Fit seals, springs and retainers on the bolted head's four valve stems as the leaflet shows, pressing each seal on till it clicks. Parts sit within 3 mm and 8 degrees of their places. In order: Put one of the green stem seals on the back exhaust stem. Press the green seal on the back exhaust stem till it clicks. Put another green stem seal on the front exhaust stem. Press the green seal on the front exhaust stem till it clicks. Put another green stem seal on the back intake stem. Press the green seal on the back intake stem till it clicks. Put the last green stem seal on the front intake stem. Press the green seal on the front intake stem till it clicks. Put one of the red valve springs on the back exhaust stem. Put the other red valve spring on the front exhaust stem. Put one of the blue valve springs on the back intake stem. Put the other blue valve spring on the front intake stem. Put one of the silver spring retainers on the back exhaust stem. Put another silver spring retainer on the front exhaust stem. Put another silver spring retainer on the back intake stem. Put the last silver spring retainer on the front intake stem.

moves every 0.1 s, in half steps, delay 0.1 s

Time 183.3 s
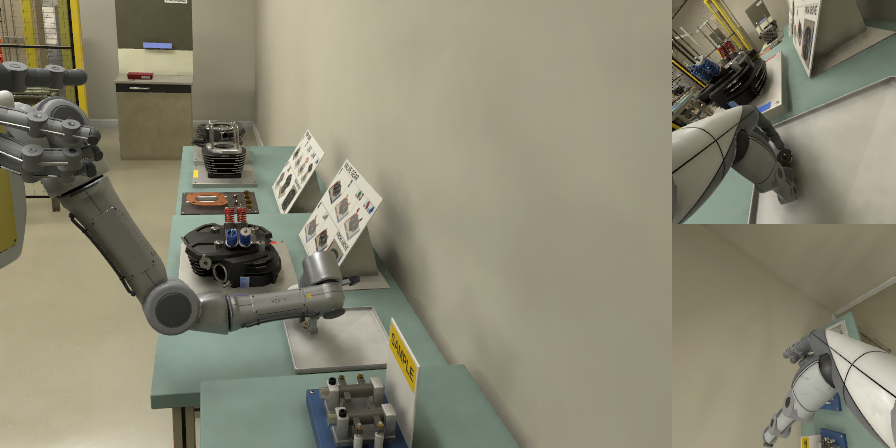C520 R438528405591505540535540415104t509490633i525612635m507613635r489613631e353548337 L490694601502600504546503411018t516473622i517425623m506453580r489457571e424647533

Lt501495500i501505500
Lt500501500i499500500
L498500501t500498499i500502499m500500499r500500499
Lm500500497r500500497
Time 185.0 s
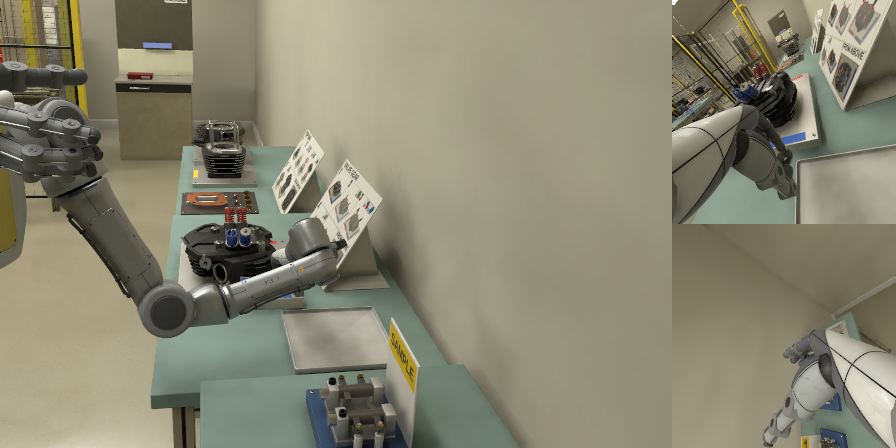C520 R438528405591505540535540416104t509490633i525612635m507613635r489613631e353548337 L478671609501598517555514417012t516469622i518429624m506453575r489456567e421649534

L426428551523480501500
L423432555523480501500
L423434557523480501500
L421442558523480501500
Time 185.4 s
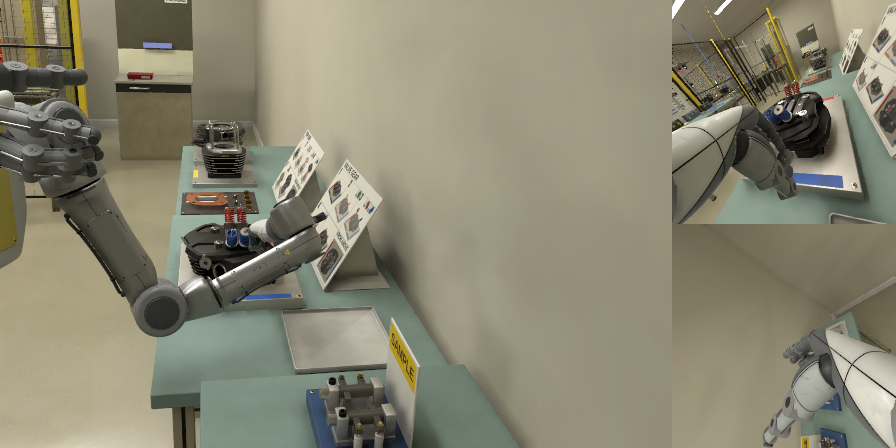C520 R438528406591505540535540416104t509490633i525612635m507613635r489613631e353548337 L463656620499595533566526429012t516469622i518429624m506453575r489456567e416652540

L421448561523480501500
L422458563522482499500
L428472564520484500500e482506523
L443496555514488500500e488504511
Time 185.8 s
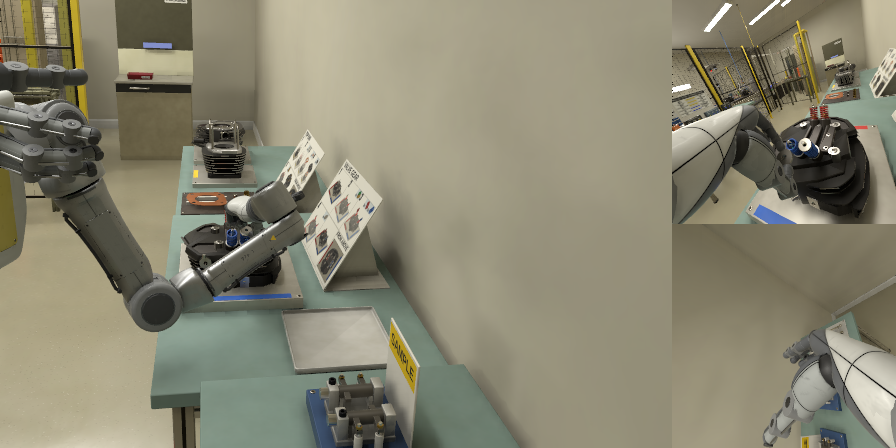C520 R438528406591505540535540416104t509490633i525612635m507613635r489613631e353548337 L447645633494588546574535443012t516469622i518429624m506453575r489456567e411654548

L466516542507494500500
L481520526
L492514513
L496508505
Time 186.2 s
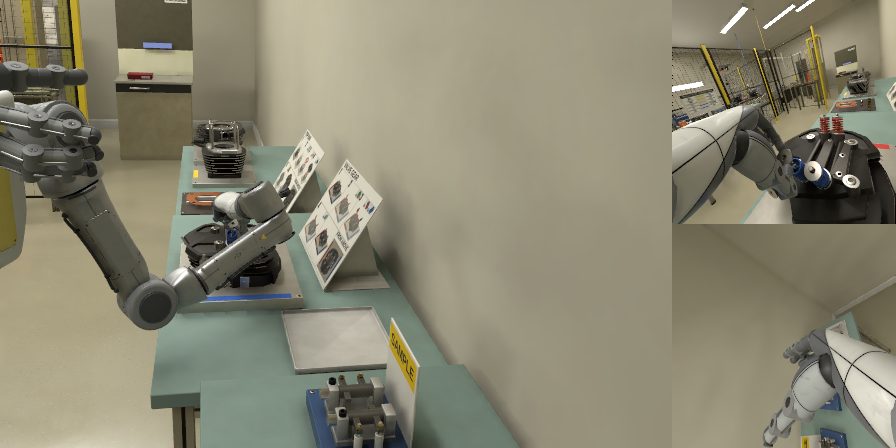C520 R438528406591505540535540415104t509490633i525612635m507613635r489613631e353548337 L439646642491585551577539450012t516469622i518429624m506453575r489456567e408655551

hold
hold
hold
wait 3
L498502501
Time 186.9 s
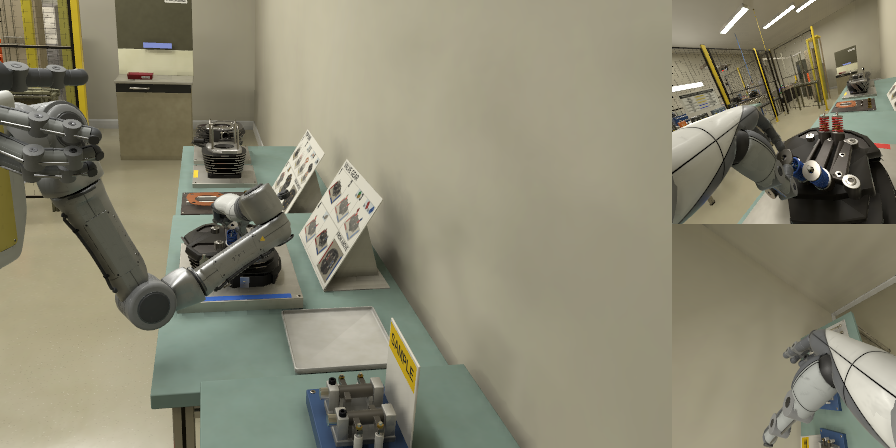C520 R438528406591505540535540415104t509490633i525612635m507613635r489613631e353548337 L439648643491585552577539450012t516469622i518429624m506453575r489456567e407655551

L498504501501498502500
L498506504
L496508505500500500500
L496508505
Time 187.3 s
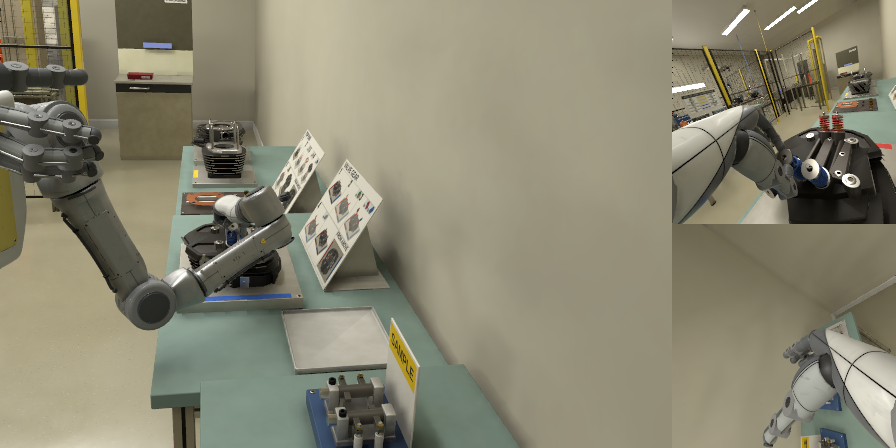C520 R438528406591505540535540415104t509490633i525612635m507613635r489613631e353548337 L439649643490585552577540450012t516469622i518429624m506453575r489456567e407655551

L496506505
hold
L498500501
hold
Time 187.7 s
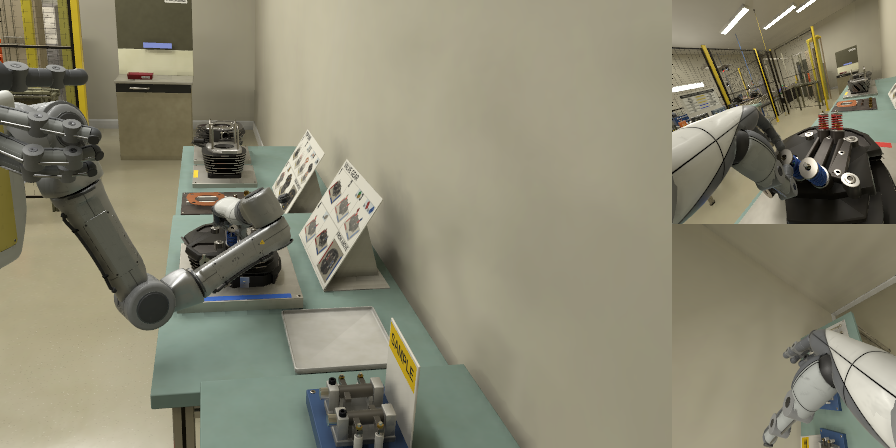C520 R438528406591505540535540415104t509490633i525612635m507613635r489613631e353548337 L439650644490585552577539450012t516469622i518429624m506453575r489456567e406655551

hold
L497504502499500498500
L496510505496500498500
L496512505494500499500t499498500i501503499m500499499r500499499
